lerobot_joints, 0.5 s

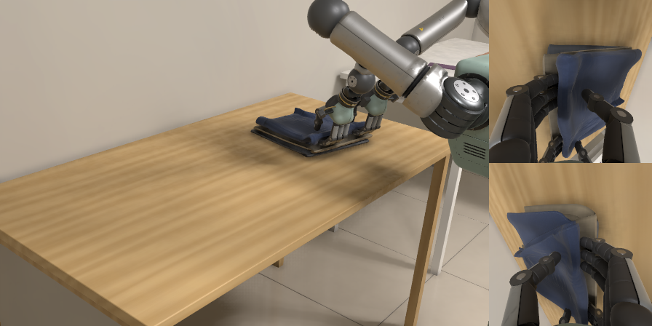R joints 120 17 -120 118 -65 -15 11, 562 -74 67, 53 -2 -85, -85 5 -53, 30, tips 0 -24 145, 23 23 147, 0 23 147, -23 23 147. L joints 121 22 -122 120 -60 -16 1, 562 85 69, 53 -3 -85, 85 -5 53, 35, tips 0 27 145, 23 -25 146, 0 -25 147, -23 -25 147. Torso joints 578. Base. Camera -620 1470 721, 68 -62 -39, -65 -76 6
{"right_j1.pos": 120.0, "right_j2.pos": 17.2, "right_j3.pos": -119.8, "right_j4.pos": 117.6, "right_j5.pos": -64.8, "right_j6.pos": -15.4, "right_j7.pos": 10.5, "right_grip.pos": 24, "right_thumb_x.pos": 0.0, "right_thumb_y.pos": -24.5, "right_thumb_z.pos": 145.0, "right_index_x.pos": 23.0, "right_index_y.pos": 22.9, "right_index_z.pos": 146.6, "right_middle_x.pos": 0.0, "right_middle_y.pos": 22.9, "right_middle_z.pos": 146.7, "right_ring_x.pos": -23.0, "right_ring_y.pos": 22.9, "right_ring_z.pos": 146.9, "left_j1.pos": 121.5, "left_j2.pos": 21.6, "left_j3.pos": -121.9, "left_j4.pos": 120.0, "left_j5.pos": -59.9, "left_j6.pos": -16.2, "left_j7.pos": 1.1, "left_grip.pos": 27, "left_thumb_x.pos": 0.0, "left_thumb_y.pos": 27.0, "left_thumb_z.pos": 144.9, "left_index_x.pos": 23.0, "left_index_y.pos": -25.3, "left_index_z.pos": 146.5, "left_middle_x.pos": 0.0, "left_middle_y.pos": -25.3, "left_middle_z.pos": 146.5, "left_ring_x.pos": -23.0, "left_ring_y.pos": -25.3, "left_ring_z.pos": 146.5, "t1.pos": 577.7, "forward.pos": 0.0, "left.pos": 0.0, "turn_left.pos": 0.0}

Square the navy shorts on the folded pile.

{"right_j1.pos": 120.5, "right_j2.pos": 17.4, "right_j3.pos": -119.3, "right_j4.pos": 119.0, "right_j5.pos": -65.5, "right_j6.pos": -15.2, "right_j7.pos": 11.8, "right_grip.pos": 30, "right_thumb_x.pos": 0.0, "right_thumb_y.pos": -27.8, "right_thumb_z.pos": 145.1, "right_index_x.pos": 23.0, "right_index_y.pos": 26.4, "right_index_z.pos": 146.7, "right_middle_x.pos": 0.0, "right_middle_y.pos": 26.5, "right_middle_z.pos": 146.8, "right_ring_x.pos": -23.0, "right_ring_y.pos": 26.5, "right_ring_z.pos": 146.9, "left_j1.pos": 122.0, "left_j2.pos": 21.8, "left_j3.pos": -121.3, "left_j4.pos": 121.2, "left_j5.pos": -60.6, "left_j6.pos": -15.1, "left_j7.pos": 2.2, "left_grip.pos": 35, "left_thumb_x.pos": 0.0, "left_thumb_y.pos": 30.9, "left_thumb_z.pos": 144.9, "left_index_x.pos": 23.0, "left_index_y.pos": -29.4, "left_index_z.pos": 146.6, "left_middle_x.pos": 0.0, "left_middle_y.pos": -29.5, "left_middle_z.pos": 146.6, "left_ring_x.pos": -23.0, "left_ring_y.pos": -29.4, "left_ring_z.pos": 146.6, "t1.pos": 577.7, "forward.pos": 0.0, "left.pos": 0.0, "turn_left.pos": 0.0}
